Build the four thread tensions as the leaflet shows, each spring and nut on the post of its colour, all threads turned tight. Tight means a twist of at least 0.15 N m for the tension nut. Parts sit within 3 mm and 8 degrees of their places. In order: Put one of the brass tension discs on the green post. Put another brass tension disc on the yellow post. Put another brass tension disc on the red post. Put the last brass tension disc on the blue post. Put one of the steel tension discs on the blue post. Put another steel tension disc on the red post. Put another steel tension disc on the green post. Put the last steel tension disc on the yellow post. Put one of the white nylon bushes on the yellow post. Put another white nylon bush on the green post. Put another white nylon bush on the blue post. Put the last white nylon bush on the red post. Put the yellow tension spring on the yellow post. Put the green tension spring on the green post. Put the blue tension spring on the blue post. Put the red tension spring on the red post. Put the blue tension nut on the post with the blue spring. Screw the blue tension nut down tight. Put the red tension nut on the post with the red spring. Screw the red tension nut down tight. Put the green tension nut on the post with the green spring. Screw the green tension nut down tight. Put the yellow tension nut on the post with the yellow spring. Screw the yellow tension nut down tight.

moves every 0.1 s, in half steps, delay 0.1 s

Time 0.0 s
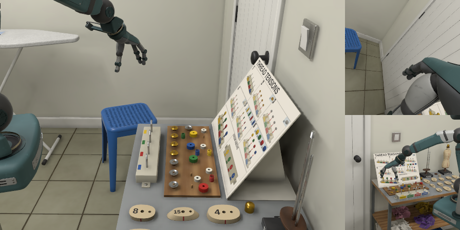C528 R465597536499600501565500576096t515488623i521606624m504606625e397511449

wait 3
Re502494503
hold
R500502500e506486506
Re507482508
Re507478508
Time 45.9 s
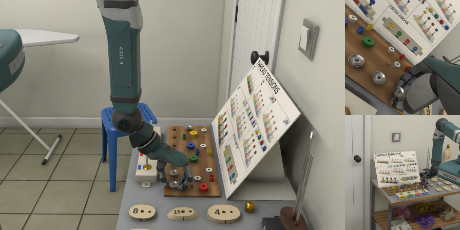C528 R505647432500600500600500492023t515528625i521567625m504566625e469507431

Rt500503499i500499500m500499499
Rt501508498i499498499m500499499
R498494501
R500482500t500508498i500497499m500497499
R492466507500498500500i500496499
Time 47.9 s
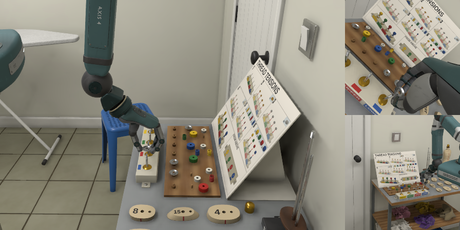C528 R485629448500600500600500507020t515530624i521565625m504565626e462487442

R499518503
R500512500
R499508498
R500504500
hold
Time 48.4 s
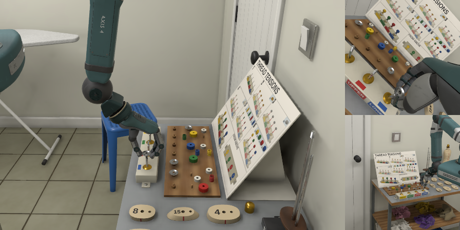C528 R485633449500600500600500508020t515530624i521565625m504565626e464492443

hold
hold
R500506500
R500514500
R500522500
R499528498t499506499m500496499
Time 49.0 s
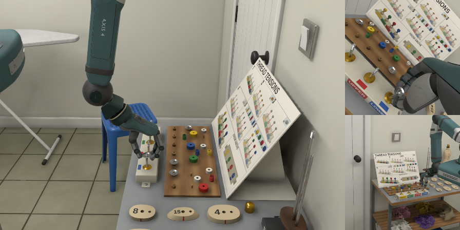C528 R485635449500600500600500508020t515530624i521565625m504565626e465494443

R499530498
R500528500
R500520500
R500512500
hold
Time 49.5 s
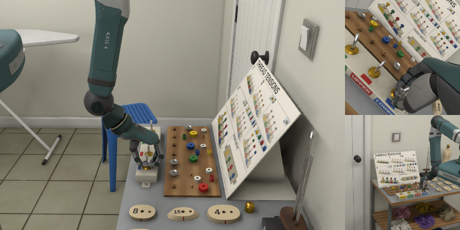C528 R485642449500600500600500508020t514530625i521565625m504564626e467501443

hold
hold
Rt500503499i500499500m500498499
Rt500501500i500500501m500499500
Rt500498500i500502500m500502500
Rt500496500i500504500m500505500
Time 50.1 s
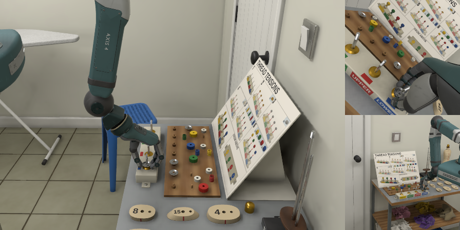C528 R485642449500600500600500508022t514529625i521566626m504565626e468502443

Rt500492500i500507500m500508500
Rt501494500i500505500m500506500
Ri500502500m500503500
Rt501500500
R500492500m501499500
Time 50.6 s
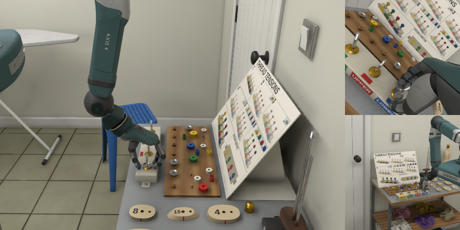C528 R485642449500600500600500508035t515522625i521572625m504572626e468502443

R500476500
R502452499
R506424499
R529428495500502500500
R565462488500504500500
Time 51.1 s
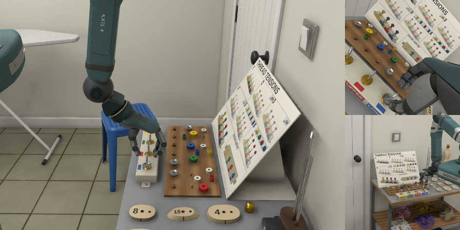C528 R486630448501600500600499508034t515522625i521572625m504571626e464491443

R583506484501506502500
R582542485
R558556489500504500500
R531548494
R510530497
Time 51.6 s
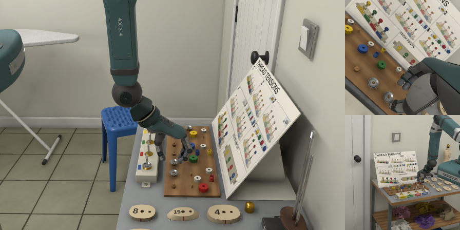C528 R504636445499600500600501503034t515522625i521572625m505571626e465494440

R502514499
hold
hold
hold
R498514501
R498530501
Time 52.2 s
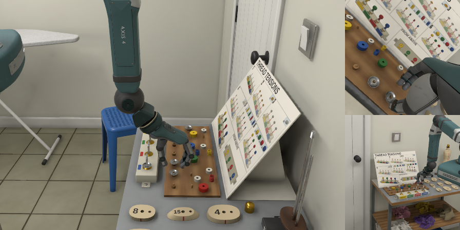C528 R505639445500600500600500503034t515522625i521572625m505571626e467498440

R500536500
R500534500
R500524500
R500512500
hold
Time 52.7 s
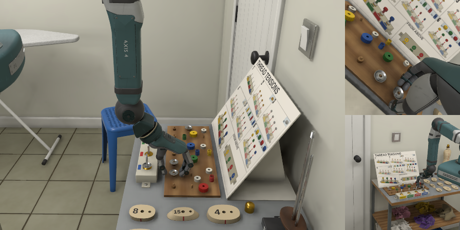C528 R505647445500600500600500503034t515522625i521572625m505571626e469506440

hold
hold
Rt500506500i500495500m500494500
hold
Rt500506500i500495500m500494500
Rt500505500i500495500m500494500
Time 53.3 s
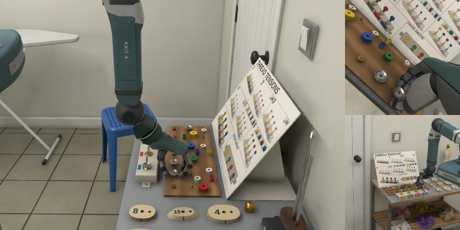C528 R505647445500600500600500503025t515527625i521567625m505566626e469507440

Rt500505500i500495500m500494500
Rt500502499i500499499m500498499
Rt500506498i500497499m500498498
Rt500508497i500497499
R500494500t500508498i500496499m500497499
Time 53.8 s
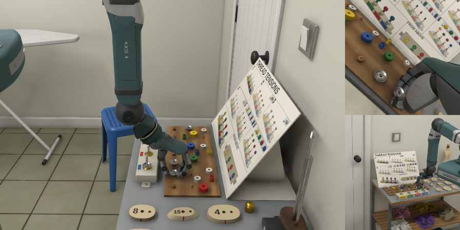C528 R505647445500600500600500503021t515529625i521565625m504564626e469507440

R500480500i499495499
R491464508500496500500
R476448526500492500500
R458444543500488500500
R448448553500486500500
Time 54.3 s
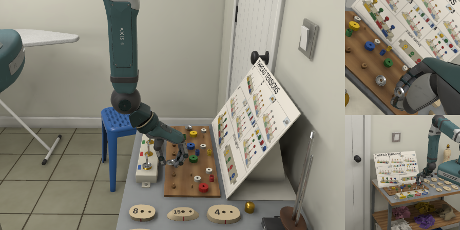C528 R501638449500600500600500507020t515529624i521565626m504564626e467499442

R444454558500484500500
R442458559500482500500
R451468551501484502500
R466484536501490502500
R481494523501494502500
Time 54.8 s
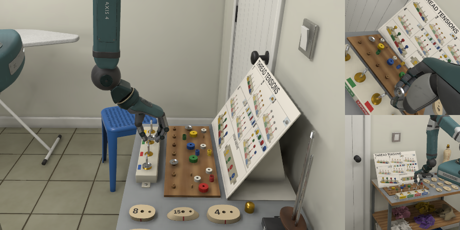C528 R487627462500600500598500522020t515529624i521565626m504563626e460487452

hold
R498500504
hold
hold
R498514504500498500500
R495526507
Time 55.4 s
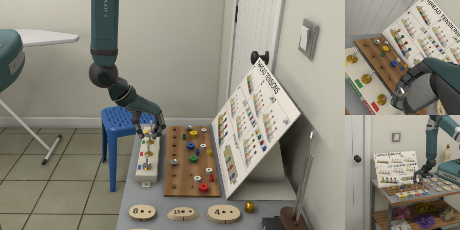C528 R485627464500600500597500523020t515529624i521565626m504563626e459486454

R497524506
R499516503
R500512500
R500508500
R500504500
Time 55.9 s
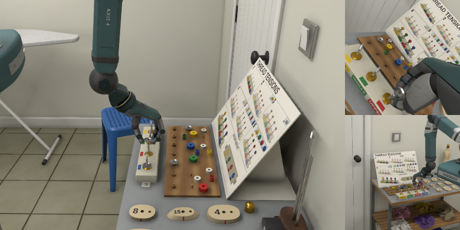C528 R485632465500600500597500524020t515529624i521565626m504563626e462491456

hold
hold
R500508500
R500516500
R500522500
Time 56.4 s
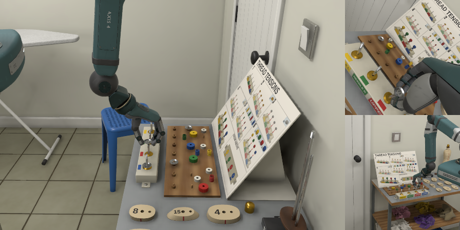C528 R485634465500600500597500524020t515529624i521565626m504563626e462493456

R500526500
R500530500
R500528500
R500520500
R500512500
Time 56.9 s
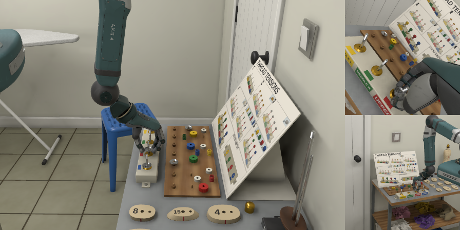C528 R485641466500600500597500524020t515529624i521565626m504564626e465500457

hold
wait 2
Rt500503499i500498499m500498499
Rt500499500i500499500m500499500
Rt500498500i500502500m500502500
Rt500496500i500505500m500505500
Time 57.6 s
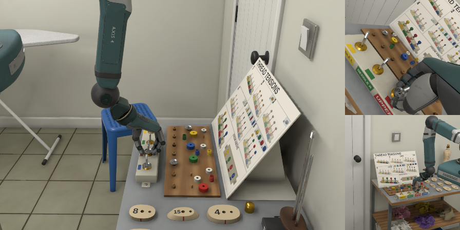C528 R485642466500600500597500524021t515528624i521565625m504563626e465501457

Rt500494500i500507500m500509500
Rt500495500i500505500m500507500
Ri500502500m500503500
Rt500499500
R500492500
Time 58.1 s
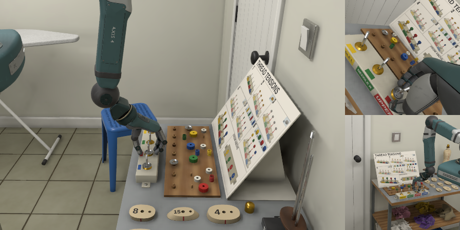C528 R485642466500600500597500524035t515522624i521572626m504572626e465501457

R500478500
R502454499
R510426497
R531432489500504500500
R560466476500510500500
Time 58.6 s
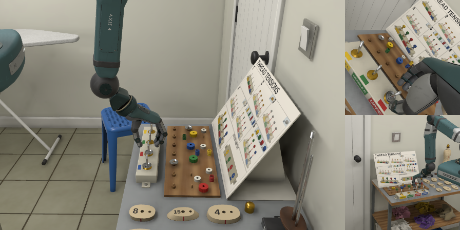C528 R486632465500600500597500524035t515522624i521572625m504571626e462492455

R578508471500512500500
R576540472500510500500
R557550478500508500500
R533544485
R514528492
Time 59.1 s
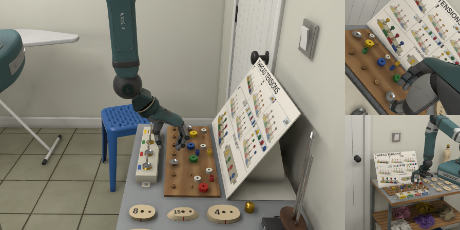C528 R503635459499600500599501515035t515522624i521572625m504571626e464495449

R505512497
hold
hold
R499516498
R500530500
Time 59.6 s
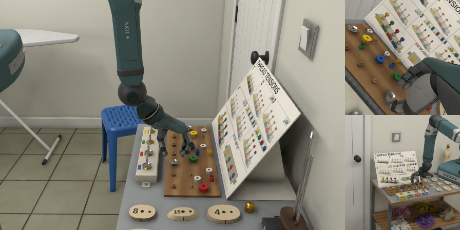C528 R505638458500600500599500515035t515522624i521572625m504571626e466498449

R500536500
R498534501
R500524500
R500512500
hold
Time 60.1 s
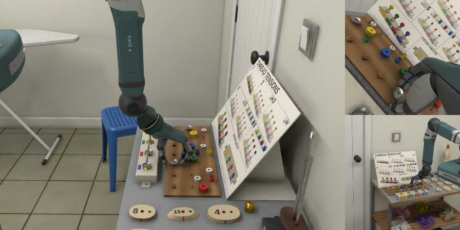C528 R505647458500600500599500515035t515522624i521572625m504571626e468506449

hold
hold
Rt500506500i500495500m500494500
hold
Ri500494500m500494499
Rt500505500i500494500m500494499
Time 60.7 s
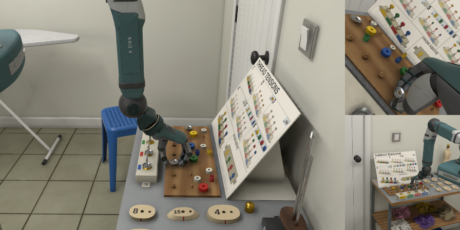C528 R505647458500600500599500515025t515526624i521567626m504566626e468507449

Rt500504500i500494500m500494500
Rt500499500i500499500
Rt500503499i500497499m500500499
Rt501508498i500495498m500500499
R500494500t501509498
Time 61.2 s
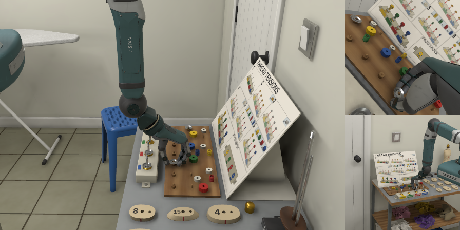C528 R505647458500600500599500515021t515527625i521564626m504562625e468507449

R500478500m500498499
R490462510500498500500
R472448532500492500500
R457444550500486500500i500494499
R447448563500482500500
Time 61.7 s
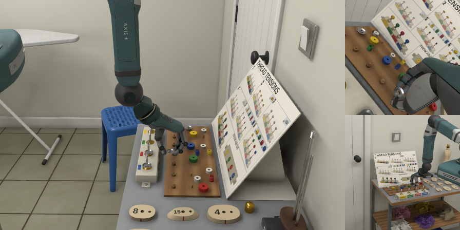C528 R501638463500600500598500519020t515528624i521564625m504562625e466499451

R443454570500480500500
R443460570500480500500
R452470560501482502500
R463484544501486502500
R478494526
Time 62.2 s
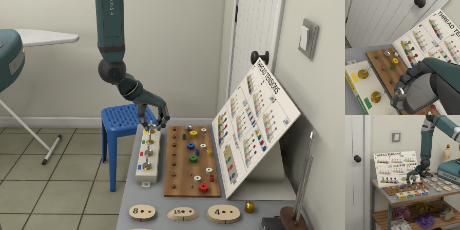C528 R487627479500600500593500536020t515528624i522564626m504562625e457487463

R491498512
hold
R499500503500498500500
hold
hold
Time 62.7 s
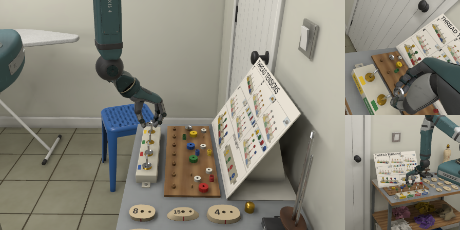C528 R485627482500600500593500538020t515528624i522564626m504562625e456486465

R499514503
R499526505
R500526504
R501518502
R500510500
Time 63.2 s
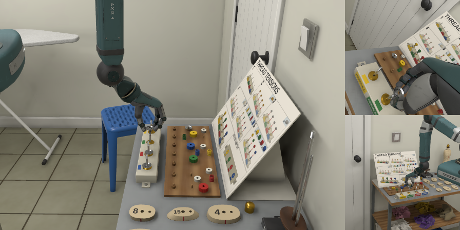C528 R485632482500600500592500538020t515528624i522564626m504562625e457490467

R498508501
hold
hold
hold
R499506498
R500514500
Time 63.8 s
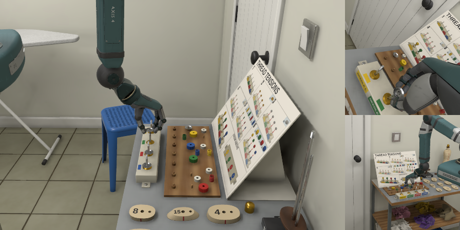C528 R485633483500600500592500538020t515528624i522564626m504562625e458492467

R502522499
R500528500
R500530500
R500528500
R499520498
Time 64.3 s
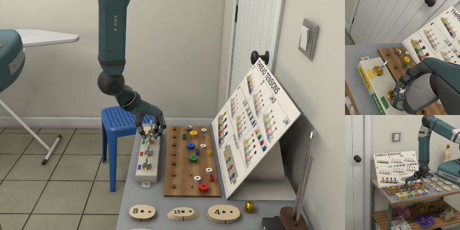C528 R485639482500600500592500538020t515528624i522564626m504562625e461498468

R500512500
R500504500
hold
hold
Rt501504499i499497499m500499500
Rt500499500i500499500m500499500
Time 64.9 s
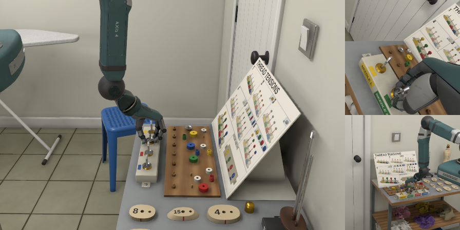C528 R485642482500600500592500538020t515528624i522564626m504562625e461501468

Rt500498500i500502500m500502500
Rt500496500i500504500m500505500
Rt500494500i500509500m500509500
Rt500495500i500507499m500507500
Rt500498500i500504499
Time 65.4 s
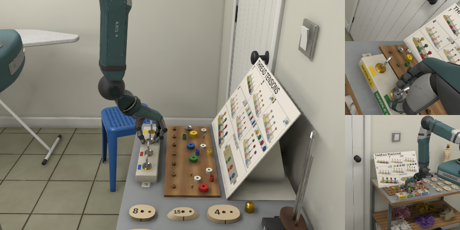C528 R485642482500600500592500538032t515523624i522570626m504569625e461501468

hold
R500492500i500499500
R500478500
R501454502
R504428502500498500500
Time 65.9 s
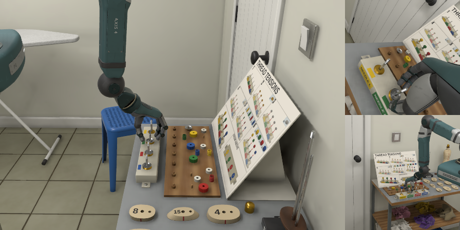C528 R485639482500600500592500538034t515522624i522571625m504571625e461499468

R519426517
R544444539498496501500
R563476556498494501500
R572504564500494500500
R572522564500494500500
